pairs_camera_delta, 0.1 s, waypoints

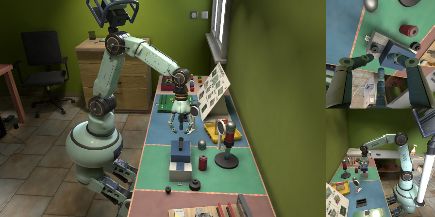R 84 101 1204, 0 96 29, -14 28 -95, 37, tips 0 -27 146, 23 12 146, -22 14 146. Base. Camera 820, -2 -88 -48

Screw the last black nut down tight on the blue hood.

position x=-28 y=+57 z=-126 rotation rx=+4.5 ry=-51.6 rz=-18.5 grip=+8 thumb thumb_x=+0 thumb_y=-4 thumb_z=+0 index index_x=+4 index_y=+3 index_z=+0 middle middle_x=-4 middle_y=+2 middle_z=+0 | base forward=-1 left=+0 turn_left=+0.0
